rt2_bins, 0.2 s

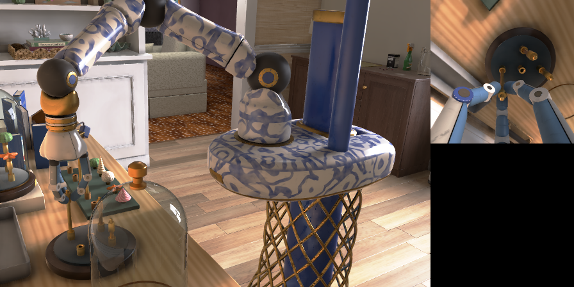R 572 -2 136, 0 1 -100, -31 95 0, 7, tips 0 -11 146, 9 6 146, -11 6 146. Base. Camera 731 856 547, -49 -81 -33, -86 51 4

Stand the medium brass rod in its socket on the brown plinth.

0 128 128 122 128 128 128 255 128 123 131 134 131 133 122 131 132 128 128 128
